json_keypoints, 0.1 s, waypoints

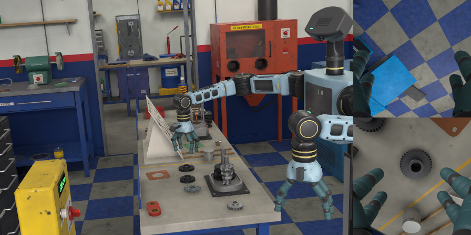R 547 -405 903, -1 1 -100, 63 -77 -1, 72, tips 18 -44 131, 19 44 131, -19 45 131, -19 -45 131. L 413 490 1001, 0 0 -100, -77 64 0, 110, tips 19 63 131, 19 -63 131, -19 -63 131, -19 63 131. Base. Camera 890 1454 1517, -16 -96 -24, -98 18 -7
{"right": {"points": [548.0, -405.9, 1023.5, 517.6, -369.1, 904.1, 576.0, -440.2, 902.8], "thumb": [18.5, -44.1, 131.2], "index": [18.6, 44.1, 131.2], "middle": [-18.6, 44.6, 131.4], "ring": [-18.6, -44.8, 131.2]}, "left": {"points": [413.1, 490.5, 1121.4, 363.3, 531.9, 1001.4, 462.6, 448.4, 1001.5], "thumb": [18.6, 62.9, 131.4], "index": [18.6, -63.1, 131.2], "middle": [-18.6, -63.3, 131.2], "ring": [-18.6, 63.1, 131.2]}, "base": [0.0, 0.0, 0.000]}

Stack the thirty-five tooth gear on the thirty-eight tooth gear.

{"right": {"points": [549.7, -411.5, 979.5, 521.6, -374.7, 859.6, 577.7, -447.9, 859.4], "thumb": [18.2, -45.1, 130.9], "index": [18.6, 45.0, 131.2], "middle": [-18.6, 45.4, 131.3], "ring": [-18.6, -45.4, 131.0]}, "left": {"points": [413.0, 490.7, 1120.9, 363.0, 532.9, 1000.9, 462.6, 447.9, 1000.9], "thumb": [18.6, 63.5, 132.0], "index": [18.6, -63.9, 131.3], "middle": [-18.6, -64.1, 131.0], "ring": [-18.6, 63.8, 131.0]}, "base": [-0.1, -0.6, 0.000]}
